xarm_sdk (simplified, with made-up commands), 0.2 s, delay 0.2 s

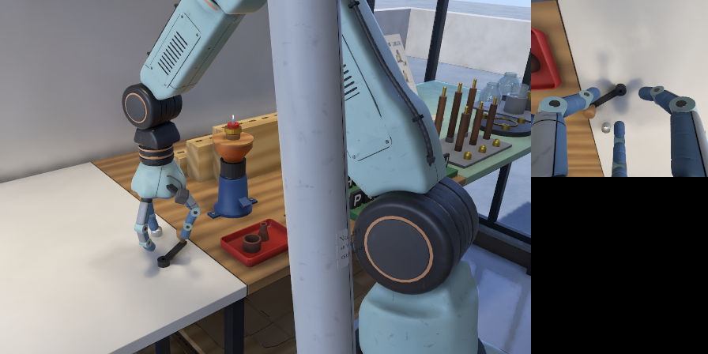R 412 107 71, 0 -1 -100, 54 84 -1, 64, tips 0 -40 147, 35 19 147, -35 20 147. Base. Camera -306 468 552, 69 -59 -42, -64 -77 3
arm.set_servo_cartesian([411.7, 107.5, 70.9, -179.6, 0.0, 147.1])
arm.set_gripper_position(382)
arm.move_thumb(0.0, -39.9, 146.6)
arm.move_index(34.9, 19.5, 146.6)
arm.move_middle(-34.7, 19.7, 146.7)
base.move(0.0, 0.0, 0.0)

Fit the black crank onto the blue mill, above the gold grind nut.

arm.set_servo_cartesian([411.6, 109.2, 59.3, -180.1, 0.0, 148.6])
arm.set_gripper_position(384)
arm.move_thumb(0.0, -40.8, 146.5)
arm.move_index(34.9, 19.6, 146.6)
arm.move_middle(-35.2, 20.6, 146.6)
